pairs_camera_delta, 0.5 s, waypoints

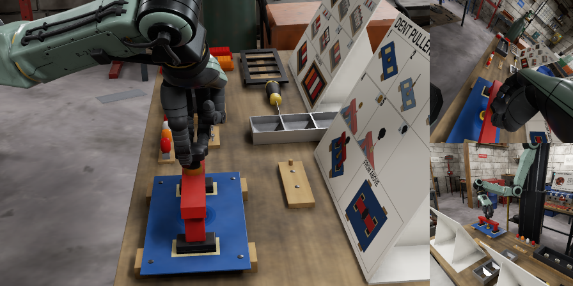R -36 5 992, 5 92 39, 20 -39 90, 40, tips 20 25 148, 31 84 150, 8 84 149, -13 49 74. Camera 534, -5 -92 -39

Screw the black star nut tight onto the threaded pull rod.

position x=+1 y=+0 z=-1 rotation rx=+1.5 ry=+30.1 rz=+12.8 grip=-15 thumb thumb_x=+2 thumb_y=+29 thumb_z=-7 index index_x=-2 index_y=-18 index_z=-4 middle middle_x=+0 middle_y=-17 middle_z=-5 ring ring_x=+0 ring_y=+2 ring_z=-6
